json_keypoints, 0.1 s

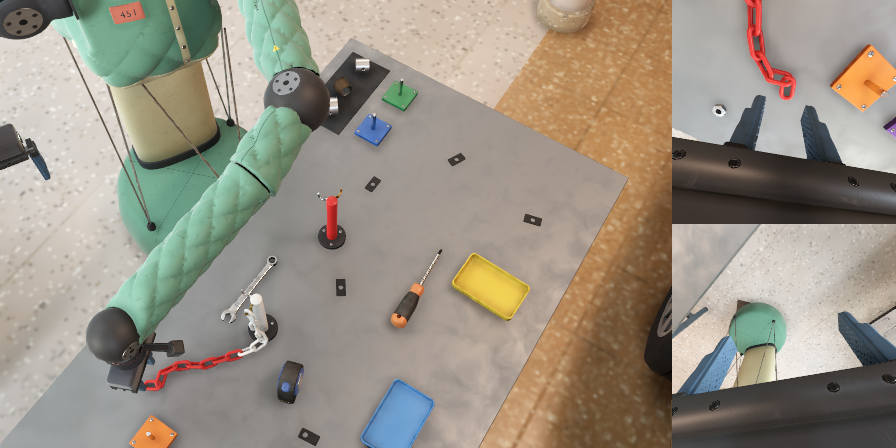R 526 -369 335, 0 0 -100, 0 -100 0, 110. L 835 -304 70, 0 0 -100, 79 -61 0, 40. Base. Camera 1349 -173 1397, -42 22 -88, 45 89 1
{"right": {"points": [525.8, -369.4, 454.9, 525.6, -304.3, 335.0, 525.6, -434.3, 334.9]}, "left": {"points": [835.2, -304.2, 189.7, 859.0, -322.4, 69.7, 811.7, -285.7, 69.7]}, "base": [0.0, 0.0, 0.000]}

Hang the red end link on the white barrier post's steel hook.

{"right": {"points": [525.6, -368.7, 455.2, 525.4, -303.8, 335.1, 525.5, -433.8, 335.3]}, "left": {"points": [835.0, -308.5, 183.1, 859.4, -325.4, 63.1, 810.4, -291.2, 63.2]}}
